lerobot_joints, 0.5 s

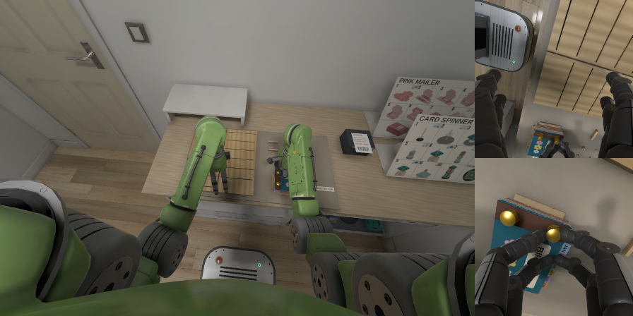R joints -6 7 19 81 130 134 113, 507 -157 66, 0 0 -100, 92 38 0, 13, tips 18 -15 147, 18 15 147, -18 7 144, -18 -7 144. L joints -14 -35 80 67 57 -144 -93, 415 111 167, 0 0 -100, 97 26 0, 126, tips 18 74 147, 18 -75 147, -18 -74 147, -18 74 147. Torso joints 768. Base. Camera 101 7 819, 51 5 -86, 10 -99 0
{"right_j1.pos": -5.6, "right_j2.pos": 6.5, "right_j3.pos": 18.6, "right_j4.pos": 80.7, "right_j5.pos": 130.3, "right_j6.pos": 133.9, "right_j7.pos": 113.5, "right_grip.pos": 11, "right_thumb_x.pos": 18.0, "right_thumb_y.pos": -14.7, "right_thumb_z.pos": 146.6, "right_index_x.pos": 18.4, "right_index_y.pos": 14.6, "right_index_z.pos": 146.6, "right_middle_x.pos": -18.4, "right_middle_y.pos": 7.3, "right_middle_z.pos": 143.8, "right_ring_x.pos": -18.4, "right_ring_y.pos": -7.1, "right_ring_z.pos": 143.6, "left_j1.pos": -14.5, "left_j2.pos": -35.2, "left_j3.pos": 79.6, "left_j4.pos": 67.1, "left_j5.pos": 57.4, "left_j6.pos": -144.5, "left_j7.pos": -93.1, "left_grip.pos": 100, "left_thumb_x.pos": 18.5, "left_thumb_y.pos": 73.8, "left_thumb_z.pos": 146.9, "left_index_x.pos": 18.4, "left_index_y.pos": -74.5, "left_index_z.pos": 146.8, "left_middle_x.pos": -18.4, "left_middle_y.pos": -74.2, "left_middle_z.pos": 146.9, "left_ring_x.pos": -18.4, "left_ring_y.pos": 74.2, "left_ring_z.pos": 147.1, "t1.pos": 767.8, "forward.pos": 0.0, "left.pos": 0.0, "turn_left.pos": 0.0}

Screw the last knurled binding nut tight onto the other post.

{"right_j1.pos": -5.9, "right_j2.pos": 5.8, "right_j3.pos": 14.4, "right_j4.pos": 87.1, "right_j5.pos": 128.1, "right_j6.pos": 136.7, "right_j7.pos": 164.9, "right_grip.pos": 0, "right_thumb_x.pos": 17.9, "right_thumb_y.pos": -12.6, "right_thumb_z.pos": 145.8, "right_index_x.pos": 18.4, "right_index_y.pos": 11.1, "right_index_z.pos": 145.5, "right_middle_x.pos": -18.4, "right_middle_y.pos": 5.5, "right_middle_z.pos": 142.8, "right_ring_x.pos": -18.4, "right_ring_y.pos": -5.3, "right_ring_z.pos": 142.7, "left_j1.pos": -14.5, "left_j2.pos": -35.1, "left_j3.pos": 79.5, "left_j4.pos": 67.0, "left_j5.pos": 57.4, "left_j6.pos": -144.4, "left_j7.pos": -93.1, "left_grip.pos": 100, "left_thumb_x.pos": 18.5, "left_thumb_y.pos": 73.7, "left_thumb_z.pos": 147.0, "left_index_x.pos": 18.4, "left_index_y.pos": -74.4, "left_index_z.pos": 146.9, "left_middle_x.pos": -18.4, "left_middle_y.pos": -74.0, "left_middle_z.pos": 147.1, "left_ring_x.pos": -18.4, "left_ring_y.pos": 73.9, "left_ring_z.pos": 147.3, "t1.pos": 767.9, "forward.pos": 0.2, "left.pos": 0.0, "turn_left.pos": 0.0}
